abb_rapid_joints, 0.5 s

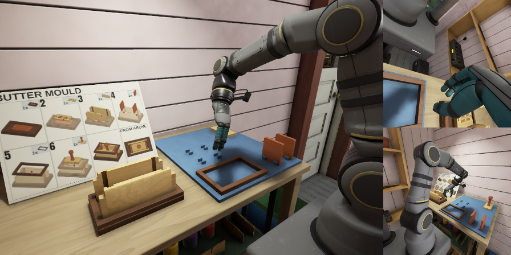R joints -17 12 -16 102 32 92 -151, 376 94 133, 12 12 -99, -78 63 -1, 23, tips 13 21 105, 18 57 106, 4 57 106. Torso joints 587. Base. Camera -24 450 382, 78 -52 -35, -56 -83 0
MoveAbsJ [-16.7,12.4,-16.4,102.1,31.8,91.6,-151.0], vmax, fine, tool0;
g_MoveTo 23.1;
Set_thumb [13.0,21.3,104.7];
Set_index [17.9,56.8,105.6];
Set_middle [3.5,57.3,105.8];
Set_torso [586.8];
Set_base [0.0,0.0,0.0];

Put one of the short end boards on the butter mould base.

MoveAbsJ [-8.7,11.9,-31.7,104.3,30.9,94.2,-150.4], vmax, fine, tool0;
g_MoveTo 23.0;
Set_thumb [12.9,21.5,104.7];
Set_index [17.9,56.7,105.6];
Set_middle [3.5,57.2,105.8];
Set_base [0.1,-0.1,0.0];
